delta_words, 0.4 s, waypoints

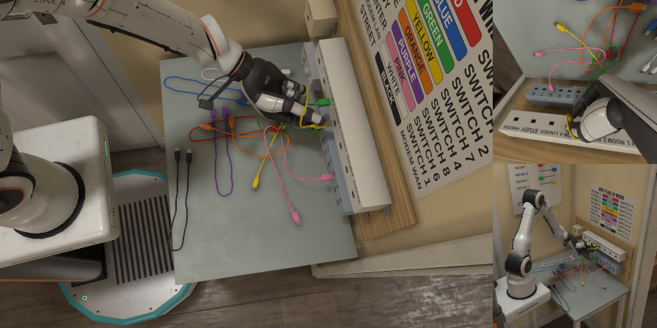R 145 690 336, 89 -1 -45, 10 98 17, 0, tips 20 50 177, 23 80 179, 9 63 92, -14 60 82, -31 59 74. Camera 920, -1 95 32, 100 1 0

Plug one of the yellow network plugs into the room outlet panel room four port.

R right 0 tipaway 0 open 1t502514496i502485496m500501498r500500498l500500498
